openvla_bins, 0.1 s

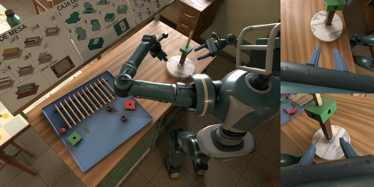R 372 -255 1315, -84 34 41, -8 -84 53, 67. L 141 -216 1208, 45 25 85, 45 76 -47, 34. Base. Camera 1916, 4 -54 -84

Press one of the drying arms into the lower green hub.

120 132 135 128 128 129 154 108 138 128 125 132 151 46 128 128 128
